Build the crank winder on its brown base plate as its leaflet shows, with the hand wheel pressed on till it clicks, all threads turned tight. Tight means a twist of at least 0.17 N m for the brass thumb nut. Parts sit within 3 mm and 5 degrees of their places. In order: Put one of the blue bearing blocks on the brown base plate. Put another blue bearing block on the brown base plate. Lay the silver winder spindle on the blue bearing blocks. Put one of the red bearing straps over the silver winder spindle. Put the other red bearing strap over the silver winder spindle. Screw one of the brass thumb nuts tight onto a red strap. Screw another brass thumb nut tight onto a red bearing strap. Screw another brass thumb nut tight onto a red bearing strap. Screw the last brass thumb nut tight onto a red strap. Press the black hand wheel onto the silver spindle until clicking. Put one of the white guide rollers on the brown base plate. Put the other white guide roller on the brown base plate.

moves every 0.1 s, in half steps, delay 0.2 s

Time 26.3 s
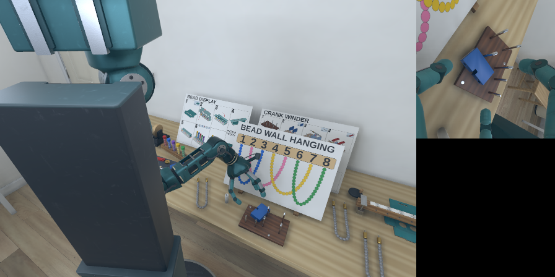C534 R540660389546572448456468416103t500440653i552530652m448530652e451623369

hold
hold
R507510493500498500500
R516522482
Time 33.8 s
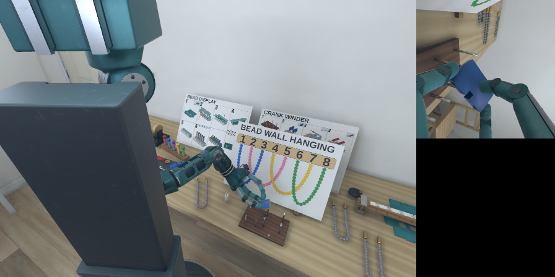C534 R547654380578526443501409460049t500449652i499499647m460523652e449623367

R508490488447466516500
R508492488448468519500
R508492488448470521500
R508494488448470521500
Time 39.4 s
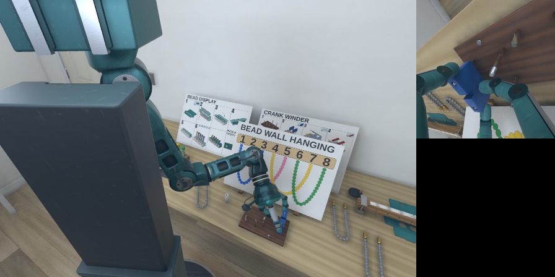C534 R558669369534592482503518598049t500450652i499499647m460523652e475620377

R500508500508500517500m509493498
R500506500507500512500m509493498
R500506500505500508500m509493498
R500504500m508493498
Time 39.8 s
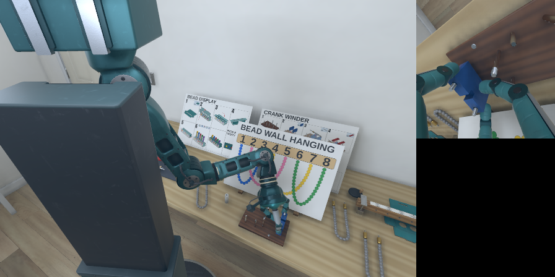C534 R557671369520597489502511599049t500450652i499499647m460523652e481618377

Rm508493498
R498502499m508493499
Rm508493499
Rm508493499
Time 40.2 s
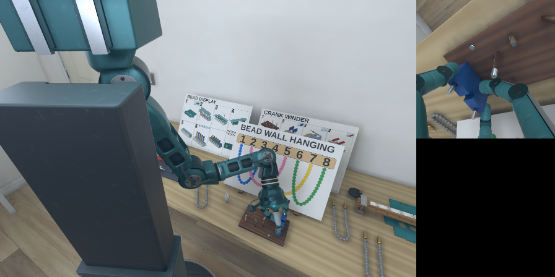C534 R557672369518598490501510600049t500450652i499499647m460523652e483617377

Rm509493498
Rt500503500m504497499
Rt500499500m501500500
Ri501501500m499500500
Rt500498500i502501500m499501500
Rt500498500i503502500m498501500
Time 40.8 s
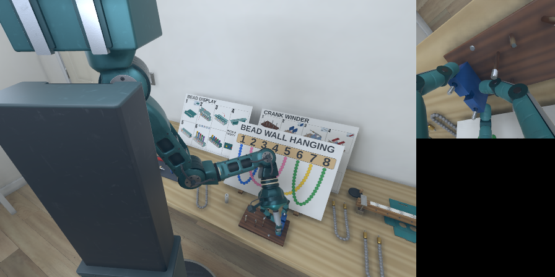C534 R557672369518598490501510600050t500449652i499499647m459524652e483617377

Rt500497500i503502500m498501500
Rt500492500i514508503m493504500
Rt500488500i525514504m489507500
Rt500489500i530517504
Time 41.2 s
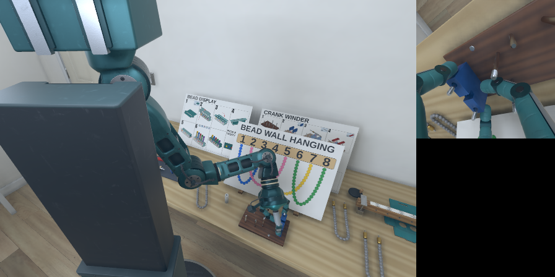C534 R557672369518598490501510600053t500447652i501501647m457525652e483617377

Rt500495500i528516503m495503500
Rt500501500i523514501m499500500
Rt500503500i519511501m502499500
Rt500504500m503498500
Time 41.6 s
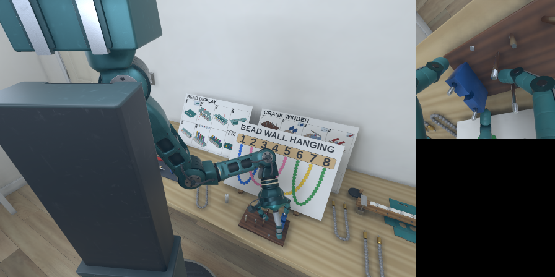C534 R557672369518598490501510600087t500435652i525515651m447530652e483617377

Rt500504500m504498500
Rt500505500
Rt500505500m502499500
Rt500504500
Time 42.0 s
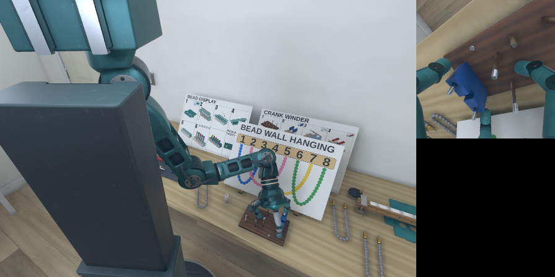C534 R557672369518598490501510600100t500439652i547527653m449529652e483617377

R500498500
R500496500
R502478501
R503448502501500498500
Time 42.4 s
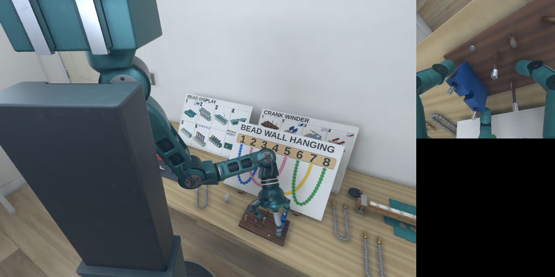C534 R557672369518598490501510600095t500444652i548528653m451528652e483617377

R509424515504502491500t500505500i496497500m505497500
R516414539511504479500t500510500i491495500m510494500
R522414562518504469500t500511500i490494500m511494500
R525418576523506460500t500512500i490494500m510494500
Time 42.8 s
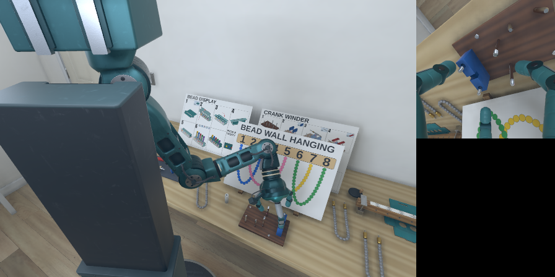C534 R559660372523597492503507600091t500446652i546527653m453527652e483617377

R524418582528506456500t500512500i489494500m510494500
R518414583533506457500t500512500i489494500m510494500
R509410582536506459500t500511500i490494499m510494500
R498408577537504462500t500504499i495497498m505497499
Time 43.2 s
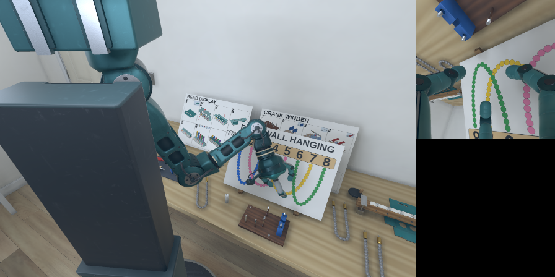C534 R564645386546588504506492599065t500460653i536521653m464521652e481618380

R488408573538504463500t500501500i498499500m501499500
R482406572542504465500t500501500i499499500m501499500
R474406569544502469500t500505499i495497499m505497499
R465408570546502473500t500501500i499499500m501499500
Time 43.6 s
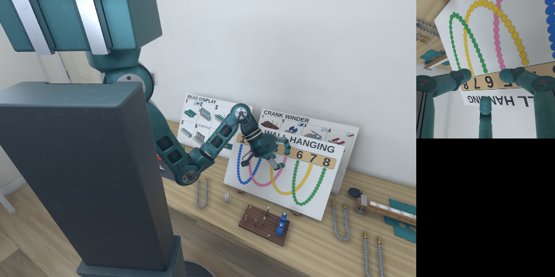C534 R565622404572564525503461592047t500468652i527516652m472516652e477618382

R453416572548500476500t500502500i498499500m502499500
R445426574552500481500t500499501i502501501m499500501
R436440580557500489500
R429458585558498499500
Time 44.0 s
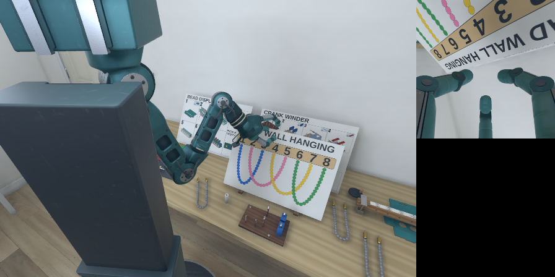C534 R557603420583538541494433574041t500471652i525514652m475515652e473619385

R420478587557498508500
R416498586555498519500
R409514582552498526500
R405524574546498532500
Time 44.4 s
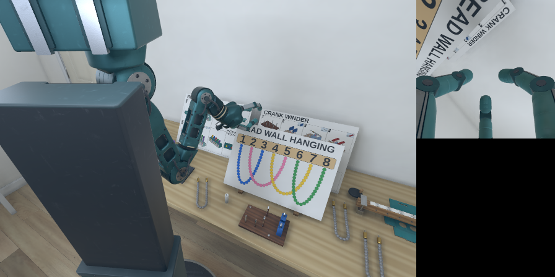C534 R544595436584520551494411546043t500470653i526515652m474515653e467620386

R400530564541500536500
R396536554537502543500
R393542545530502546500
R394548536523502546500
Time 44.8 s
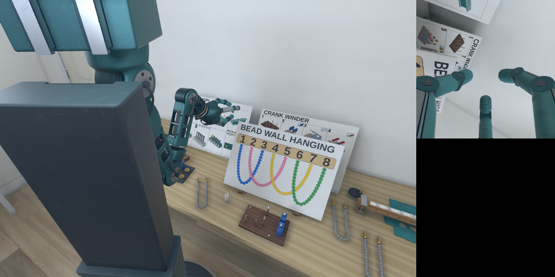C534 R524599452580519557514402513043t500470653i526515652m474515653e460621385

R394556527516504546500
R397564519510504547500
R399570513504506545500
R401574505497506541500
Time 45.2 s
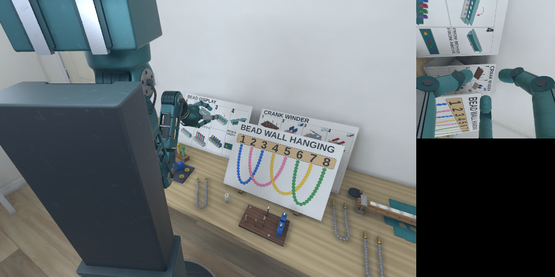C534 R501609460574533559545411494043t500470653i526515652m474515653e455622382

R406578499491506540500
R410584492486508536500
R414586485483508534500
R414584478482508531500
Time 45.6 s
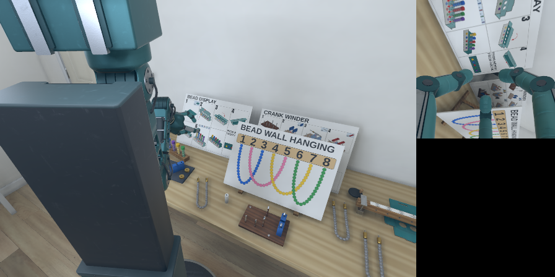C534 R480624462564554555569428491043t500470653i526515652m474515653e452623378

R420578470480510528500
R426572464479510525500
R436564463480510523500
R445556464481510519500
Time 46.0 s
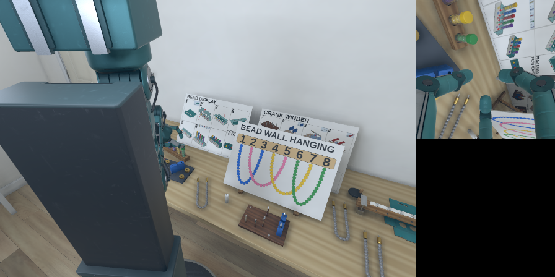C534 R462642457553573543582444493043t500470653i526515652m474515653e451623374

R457548470483508515500
R472544480488506511500
R489538488493504507500
R500528496
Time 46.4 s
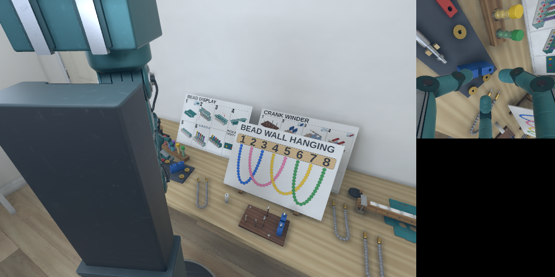C534 R449656449545585527589455494043t500470653i526515652m474515653e451623372

R506516502
hold
R502502501
hold
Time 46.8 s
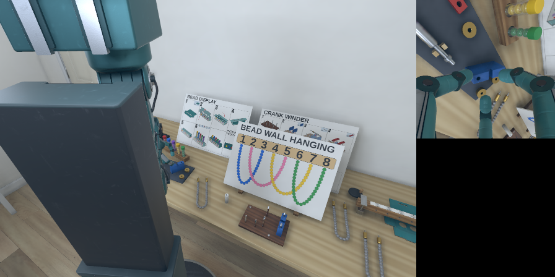C534 R449661448543587525590457494043t500470653i526515652m474515653e452623371

hold
R508514503
R515528507498498499500
R521536509
R521538511
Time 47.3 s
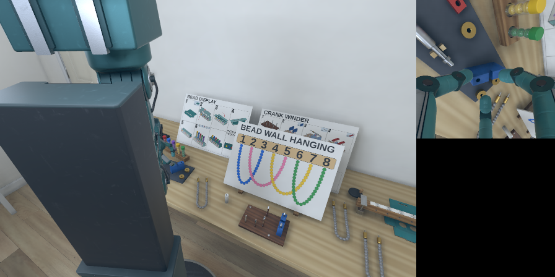C534 R450663448543587525590457494043t500470653i526515652m474515653e452623370

R520538510
R518534509
R512524508
R508516505
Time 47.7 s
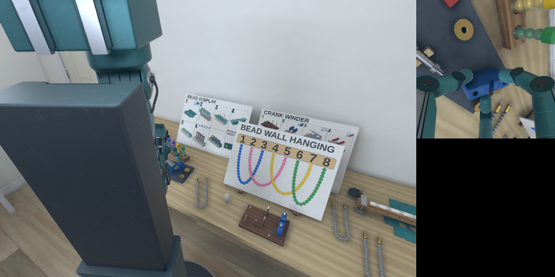C534 R454671451543587525590456495043t500470653i526515652m474515653e452623370

R505508503
hold
hold
Rt500503500i498499500m503498500
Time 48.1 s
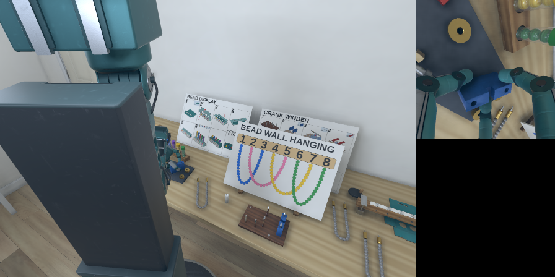C534 R456674452543587525590457495043t500470653i526515652m474515653e452623371

Rt500505500i496497500m505497500
Rt500505500
Rt500505500i496497500m505497500
Rt500505500i496497500m505497500
Rt500505500i496497500m505497500
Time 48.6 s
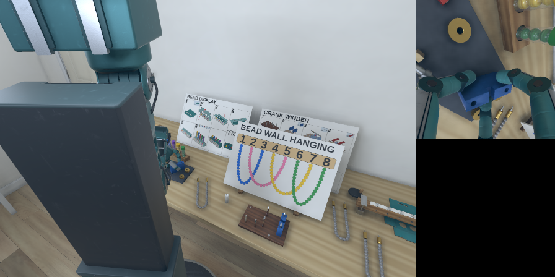C534 R456674452543587525590457495034t500475653i522513652m478512653e452623371

Rt500505500i496497500m505497500
Rt500500499i495497500m501500500
Ri495497500m500500499
Ri494497500
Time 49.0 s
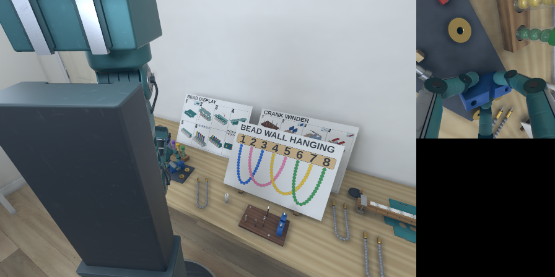C534 R456674452543587525590457495026t500480653i519511653m481511654e452623371

Ri494496499
Rt500502500i495497498m506496498
Rt500505498i492496495m511494496
Rt500506498i492495494m512493495
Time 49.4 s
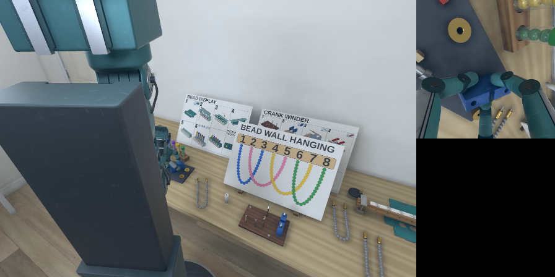C534 R456674452543587525590457495024t500479652i515508654m480512653e452623371

hold
Ri493496496
hold
hold
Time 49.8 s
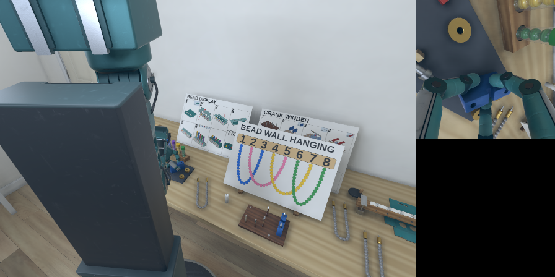C534 R456674452543587525590457495020t500482651i513508652m481511653e452623371

R503474502501502498500
R514446504503506499500
R535430508507518500500
R557426511510530499500
R576422508511538498500
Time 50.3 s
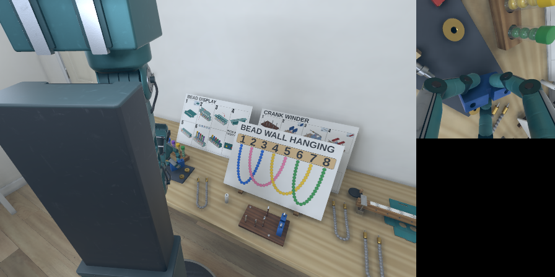C534 R456670452544586525590456494020t500482651i513508652m481511653e452623371

R584420502511542498500
R588422492513546499500
R588424485513548499500
R590430475511552498500
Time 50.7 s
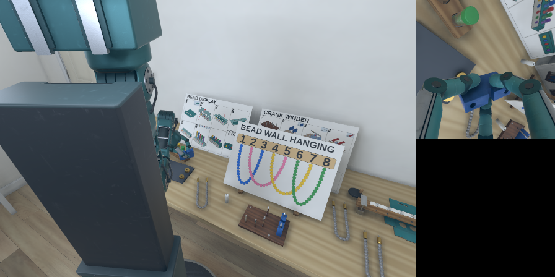C534 R469655453549585521586457471020t500482651i513508652m481511653e452623376

R595440466511556498500
R598454458509558501500
R598466451506560502500
R594476446503562502500
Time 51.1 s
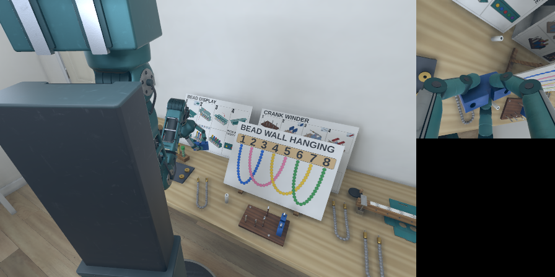C534 R488639449555583509569461439020t500482651i513508652m481511653e455622381

R589484443503562502500
R586488441502560504500
R582492436504560505500
R579494432504562505500
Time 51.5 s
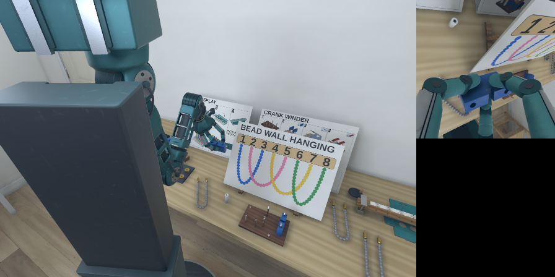C534 R508633437553584489537466414020t500482651i513508652m481511653e461621385

R576496430504562505500
R572500425502560504500
R567504422502560504500
R565512418501560506500
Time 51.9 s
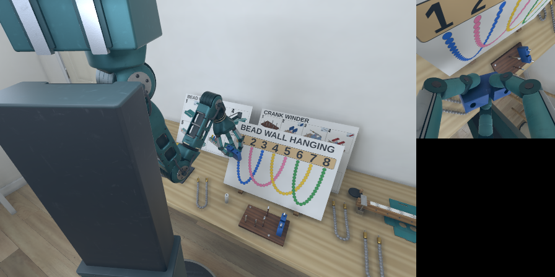C534 R527631421537587469492470405020t500482651i513508652m481511653e469620387

R563522417500560507500
R561538416498560511500
R555550414497558512500
R548554414497552512500
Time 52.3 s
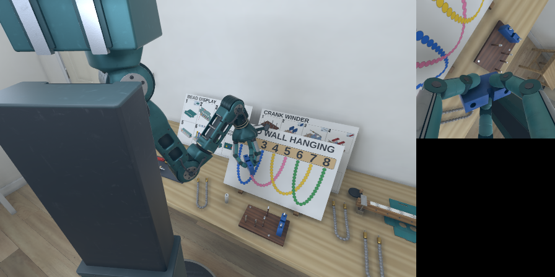C534 R540634403517589458454470417020t500482651i513508652m481511653e478618386

R538554420495546511500
R528550427496540509500
R518544435497534508500
R512540448498526506500
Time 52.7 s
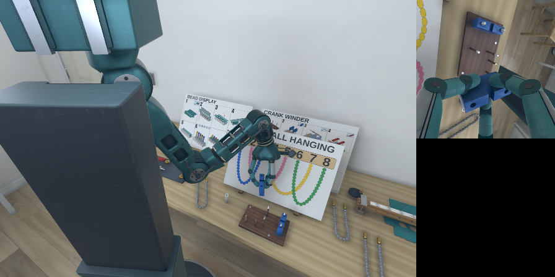C534 R549645385490589455429462441020t500482651i513508652m481511653e486615382

R506536461497520505500
R504530479499512502500
R503524492
R498514499
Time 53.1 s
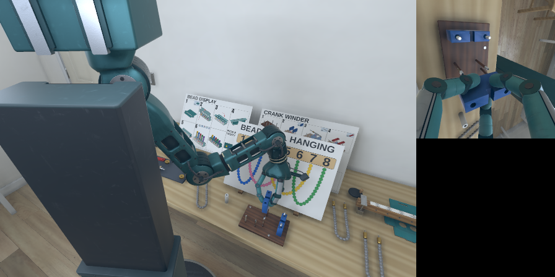C534 R551653374476587457420457458020t500482651i513508652m481511653e489614378

hold
hold
hold
R504500498506500506500
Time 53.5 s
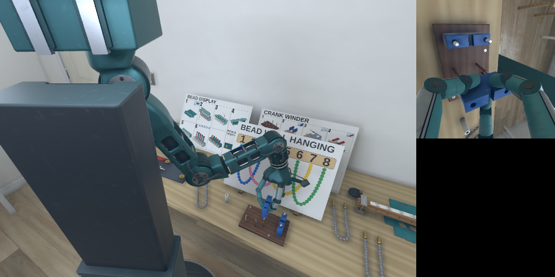C534 R552657373475587457419457459020t500482651i513508652m481511653e489614377

R506502494510502511500
R506502494506502509500
R501504498
R499504502
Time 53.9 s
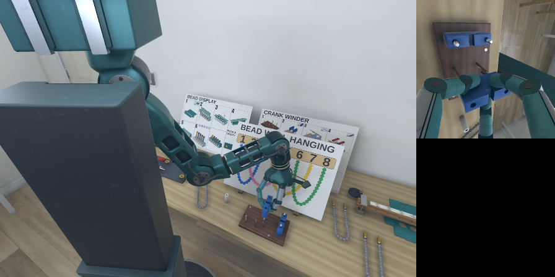C534 R552657372472587461421456458020t500482651i513508652m481511653e491613377

R497504501
R500504500
R500506500
R500508500
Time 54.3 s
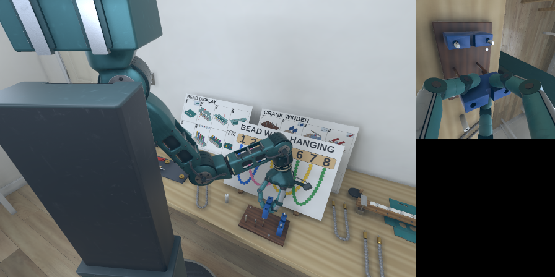C534 R552658372470587461421454458020t500482651i513508652m481511653e492613377

R500508500
R500506500
hold
hold
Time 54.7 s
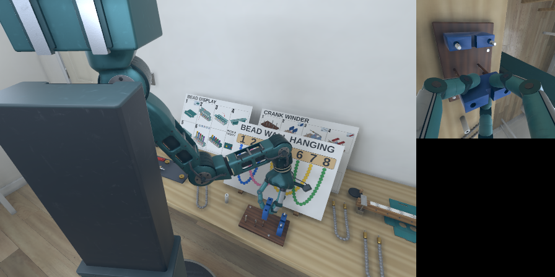C534 R552659372470587461421455458020t500482651i513508652m481511653e491613376

hold
R500508500
R500518500
R498528499
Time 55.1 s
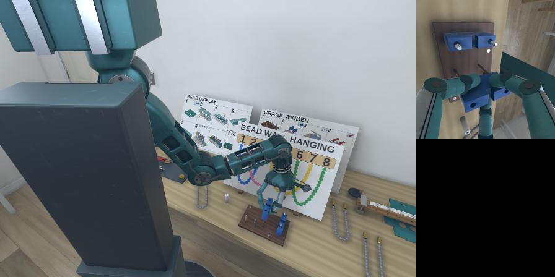C534 R552660372470587461421455458020t500482651i513508652m481511653e491613376

R498532499
R500532500
R500530500
R500528500
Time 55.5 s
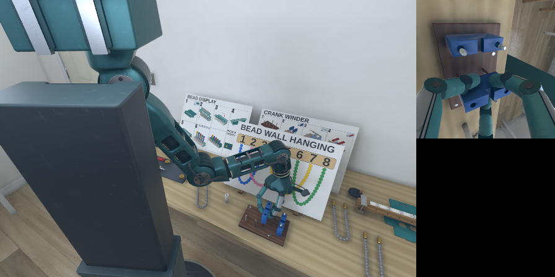C534 R552666372470587461421454458020t500482651i513508652m481511653e491614376

R499524502
R500518500
R500512500
hold
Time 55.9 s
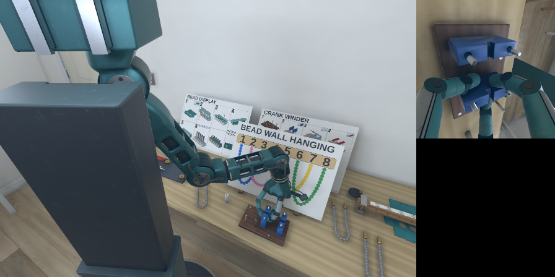C534 R552671372470587461421454458020t500482651i513508652m481511653e490614376

R500504500
hold
hold
hold
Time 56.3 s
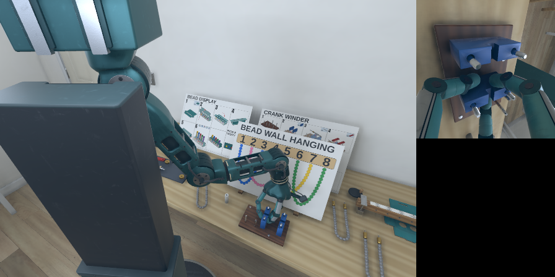C534 R552673372470587461421454458020t500482651i513508652m481511653e490614376

Rt500502499i495497497m509495496
Rt500497500i501501499m504498497
Rt500492501i508505500m497502499
Rt500491501i510506501m495503499
Rt500491502i511506502m495503500
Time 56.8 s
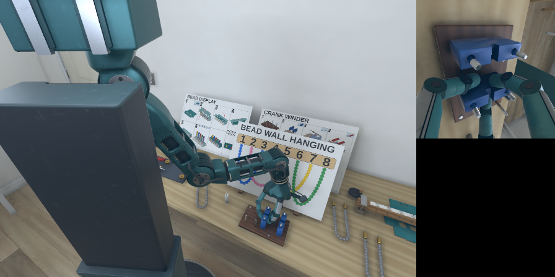C534 R552673372470587461421455458021t500482651i514508651m481511653e490614376

Rt500496501i506503501
Rm499501500
Rt500501500
hold
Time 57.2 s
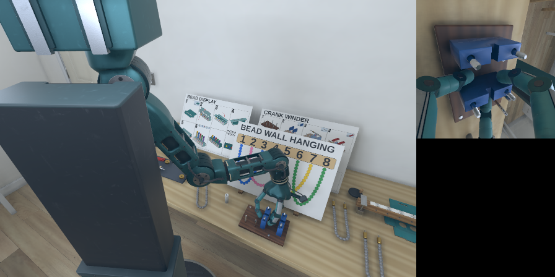C534 R552673372470587461421455458040t500471653i524514653m476514652e490614376

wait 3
R502482504
R510452511
R520424520501492498500i499499500
R528408530502480494500
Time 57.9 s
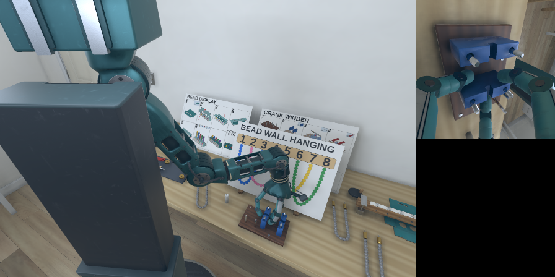C534 R553670373470587461421455458039t500472653i525514653m476514652e490614376

R537402538501464487500
R543402547502452482500
R544404550500444478500
R540404552499442476500
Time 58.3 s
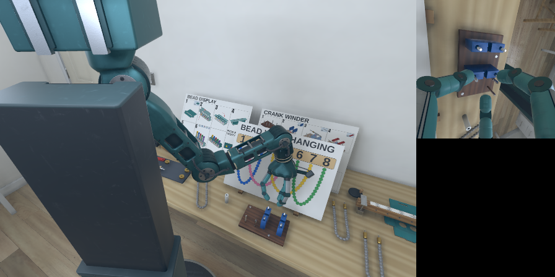C534 R558654378481589459426459447039t500472653i524514652m476514652e494612379

R535404553497444475500
R531402556498444473500
R525402557497444472500
R518400557493446470500
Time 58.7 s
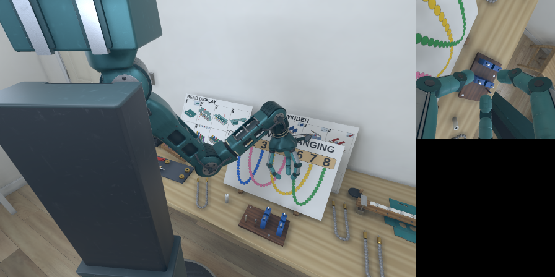C534 R569631390519589457451471418039t500472653i523514652m476514652e496610383

R510402559492448469500
R504402560492448469500
R499406561490448467500
R494408565488448466500
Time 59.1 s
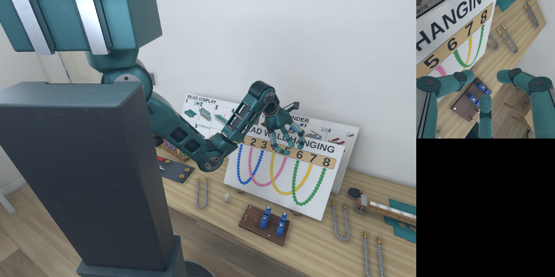C534 R573610403553579468480475405039t500472653i523514652m476514652e497608387

R489410569488450464500
R485412571486452462500
R480414572486452462500
R473416575486452462500
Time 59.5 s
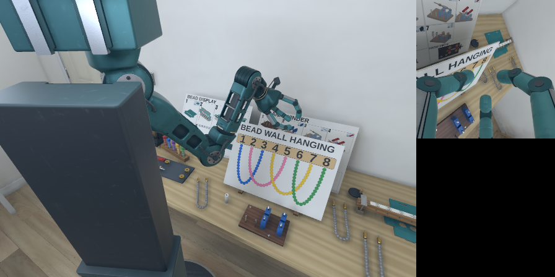C534 R573590417580559487509467406039t500472653i523514652m476514652e498606392

R466418575487454461500
R460420577487456458500
R453422577487456458500
R449426576487458458500
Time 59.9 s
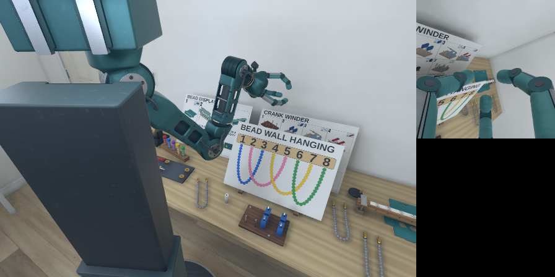C534 R567571434593534512528453417039t500472653i523514652m476514652e497604398

R444430576487458458500
R439434577487458458500
R434442577487458458500
R429450578485460457500
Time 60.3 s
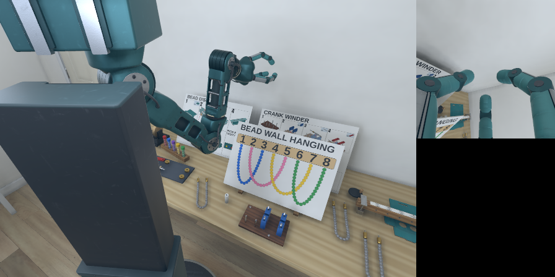C534 R558557449593511535534437430039t500472653i523514652m476514652e495603404

R423460579480460456500
R420470580479460455500
R419484581478458457500
R416496582475458458500
